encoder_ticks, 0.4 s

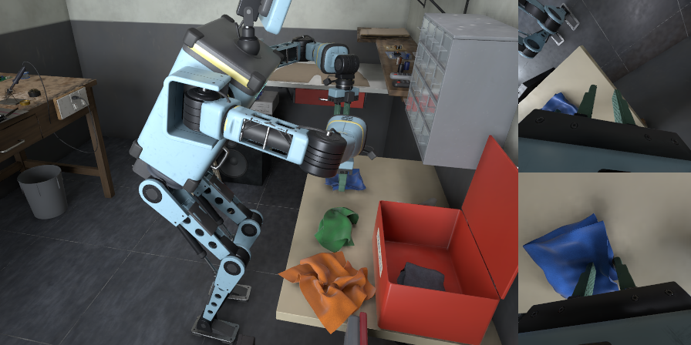R joints 112 17 -97 100 -100 78 80, 458 -13 14, 0 6 -100, 6 -100 -6, 35. L joints 126 66 -93 123 95 -84 7, 433 278 134, 1 -11 -99, 76 64 -6, 30. Torso joints 338. Base. Camera 430 -1146 672, -19 85 -49, 97 22 0
3326,2245,940,3183,909,2940,2959,35,3481,2795,993,3449,3126,1087,2133,30,338,0,0,2048

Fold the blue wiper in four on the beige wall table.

3325,2230,937,3169,909,2946,2958,18,3481,2794,993,3449,3126,1087,2133,30,338,0,0,2048
